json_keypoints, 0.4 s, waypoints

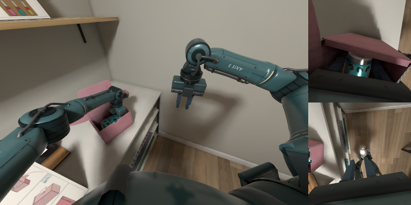R 384 -222 1131, 1 1 -100, -48 -88 -1, 27. L 609 83 897, 7 11 -99, -84 -53 -12, 73. Base. Head -15 41. Camera 110 -22 1424, 72 -20 -66, -27 -96 0
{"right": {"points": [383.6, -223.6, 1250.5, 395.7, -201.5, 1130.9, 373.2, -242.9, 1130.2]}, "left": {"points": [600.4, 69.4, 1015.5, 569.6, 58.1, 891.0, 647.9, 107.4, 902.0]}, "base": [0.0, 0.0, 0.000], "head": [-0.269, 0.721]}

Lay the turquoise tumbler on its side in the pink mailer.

{"right": {"points": [384.3, -223.7, 1250.2, 396.0, -201.5, 1130.6, 373.7, -242.9, 1129.9]}, "left": {"points": [601.0, 68.1, 1014.4, 563.1, 54.1, 889.1, 654.0, 111.3, 901.9]}, "base": [0.5, 0.0, 0.000], "head": [-0.268, 0.721]}
